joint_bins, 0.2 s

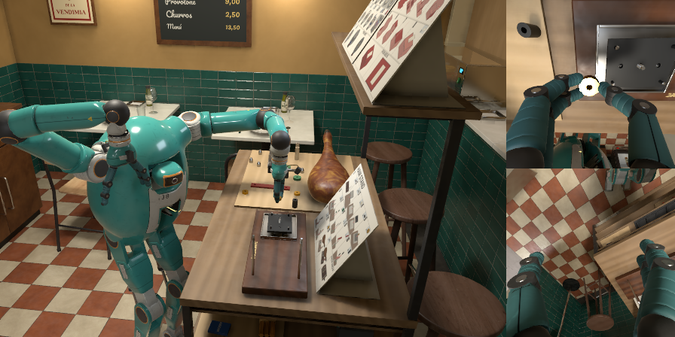R joints 16 130 23 113 137 -95 -53, 301 -321 1194, 0 0 -100, 0 100 0, 126, tips 0 -75 146, 12 74 147, -12 74 147. L joints 91 64 -68 96 -84 93 -11, 496 221 995, 0 0 -100, 44 -90 0, 18, tips 0 18 145, 12 -18 147, -12 -16 146. Torso joints 471. Base. Camera 1212 -988 1767, -51 75 -42, 82 57 1

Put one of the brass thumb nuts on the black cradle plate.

127 129 128 128 128 129 128 255 128 128 128 128 128 128 128 128 128 138 100 122 107 126 128 141 6 128 128 128 128 128 128 128 128 128 128 128 128 128
